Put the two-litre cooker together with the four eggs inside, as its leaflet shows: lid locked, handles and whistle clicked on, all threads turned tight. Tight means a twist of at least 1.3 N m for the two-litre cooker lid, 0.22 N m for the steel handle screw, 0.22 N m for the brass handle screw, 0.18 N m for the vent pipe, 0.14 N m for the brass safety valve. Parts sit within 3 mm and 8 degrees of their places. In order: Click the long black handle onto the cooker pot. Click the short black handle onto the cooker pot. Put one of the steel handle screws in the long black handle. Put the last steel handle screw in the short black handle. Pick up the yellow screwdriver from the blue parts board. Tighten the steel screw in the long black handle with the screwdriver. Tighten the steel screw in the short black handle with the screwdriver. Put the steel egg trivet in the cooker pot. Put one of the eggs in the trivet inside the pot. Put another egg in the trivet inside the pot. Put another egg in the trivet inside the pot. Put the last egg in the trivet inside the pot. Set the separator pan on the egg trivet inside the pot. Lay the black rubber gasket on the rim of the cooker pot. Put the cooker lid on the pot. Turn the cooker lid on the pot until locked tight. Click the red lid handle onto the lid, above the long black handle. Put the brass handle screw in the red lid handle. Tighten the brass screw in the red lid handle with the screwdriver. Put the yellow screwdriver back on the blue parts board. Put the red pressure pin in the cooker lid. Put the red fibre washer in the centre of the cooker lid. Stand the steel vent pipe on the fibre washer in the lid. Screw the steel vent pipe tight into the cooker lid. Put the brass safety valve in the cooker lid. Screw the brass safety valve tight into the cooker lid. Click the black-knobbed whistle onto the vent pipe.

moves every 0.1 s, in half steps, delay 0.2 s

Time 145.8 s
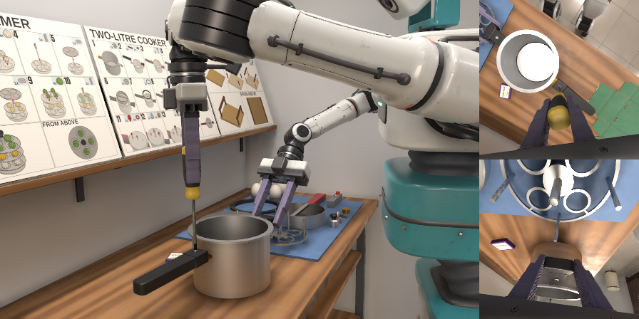C510 R512582495462571441584500445053e600509568 L476542441500600500524500403029e495482369

Le489558510
L500500500e493554507
L500492500502500500500e497520506
L500482500502496500500e500492502
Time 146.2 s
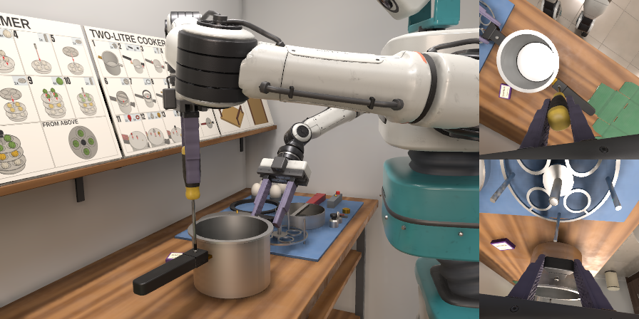C510 R512582495462571441584500445053e600509568 L476542441500600500524500403029e492494371

L505470507500484500500e505468503
L512466514500468500500e507452509
L518476526500444500500e508454515
L523486533500424500500
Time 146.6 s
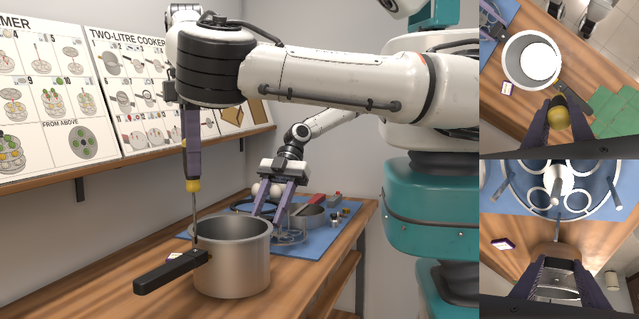C510 R511582495462571441584500445053e600509568 L476538442500600500532500405029e492494372

L526494541500408500500
L528498545502400500500
L530500544502398500500
L530500544502398500500
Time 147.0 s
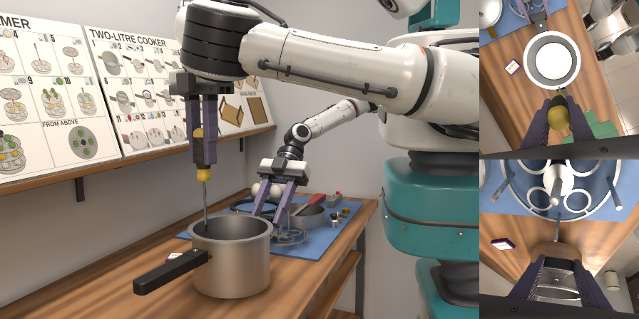C510 R511582495462571441584500445053e600509568 L481535450500600500580500441029e493487377

L528498545500398500500
L528498545500398500500
L530500544502396500500
L530500544502396500500
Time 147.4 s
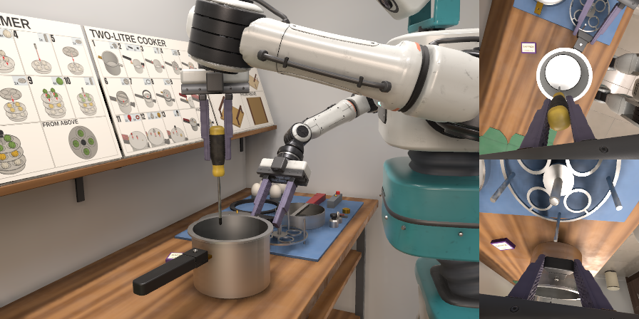C510 R511582495462571441584500445053e600509568 L488535459500600500599500513029e495484385

L528498545500398500500
L528500545500398500500
L530500544502396500500
L530500542502396500500e521478537
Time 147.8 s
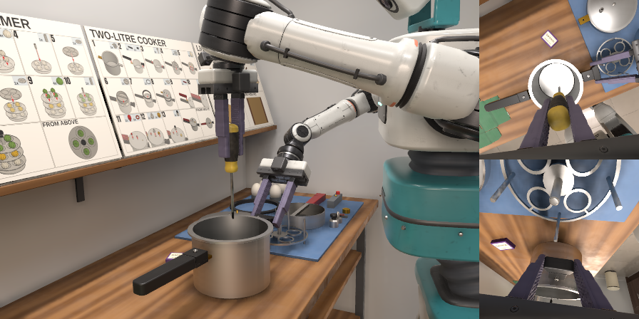C510 R511582495462571441584500445053e600509568 L494535469500600500561500579029e498481394

L530498542500398500500e528470541
L530498544500398500500e530472542
L528498545500398500500e530478542
L528500545500400500500
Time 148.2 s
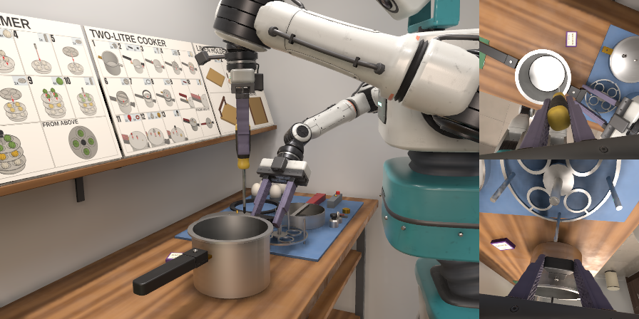C510 R511582495462571441584500445053e600509568 L501535479500600500488500599029e503476403

L528502541502408500500
L523502535502420500500
L515502524500442500500
L510504515500464500500
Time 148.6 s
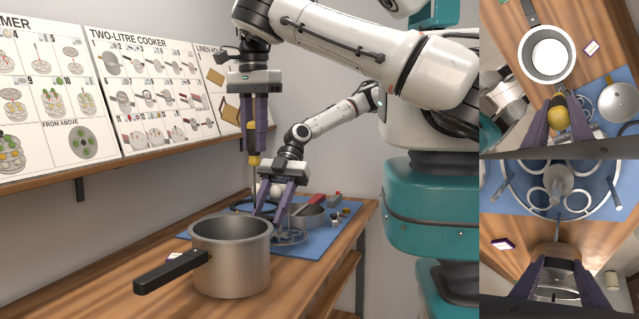C510 R511582495462571441584500445053e600509568 L507536488500600500426500567029e509473412

L505502505500484500500
hold
L500500500500500500500
hold
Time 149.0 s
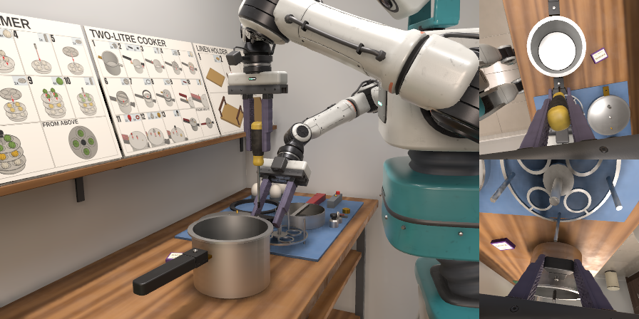C510 R511582495462571441584500445053e600509568 L509536490500600500412500548029e512472415

hold
L500502498500498500500
L499504496500494500500
L497508496500492500500
L497512496500492500500
L499516496
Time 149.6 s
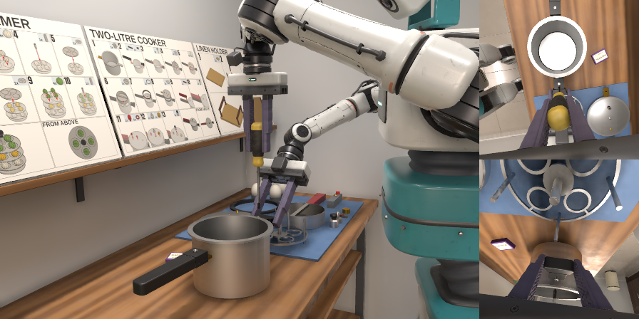C510 R511582495462571441584500445053e600509568 L509537490500600500411500546029e512472415

L500518498500498500500
L500518500
L500516500
L500512500
